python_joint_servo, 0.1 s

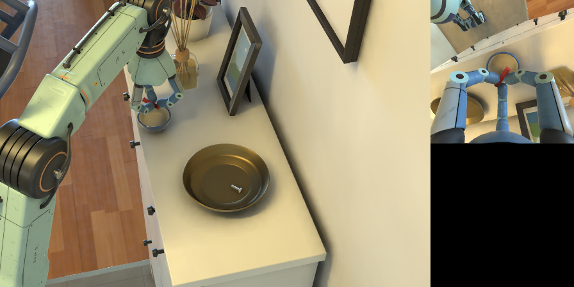R joints -48 7 70 -5 97 8, 312 309 59, 0 0 -100, 77 63 0, 10, tips 0 -14 132, 10 6 131, -11 7 132. Torso joints 285. Camera 204 -622 964, 17 65 -74, 97 -24 1
arm.servo_j([-0.841, 0.125, 1.229, -0.096, 1.699, 0.137])
arm.gripper.move(0.010)
arm.move_thumb(0.000, -0.014, 0.132)
arm.move_index(0.010, 0.006, 0.131)
arm.move_middle(-0.011, 0.007, 0.132)
torso.move(0.285)

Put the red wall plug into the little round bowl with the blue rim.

arm.servo_j([-0.836, 0.124, 1.245, -0.095, 1.684, 0.133])
arm.gripper.move(0.000)
arm.move_thumb(0.000, -0.011, 0.130)
arm.move_index(0.010, 0.003, 0.130)
arm.move_middle(-0.010, 0.004, 0.131)
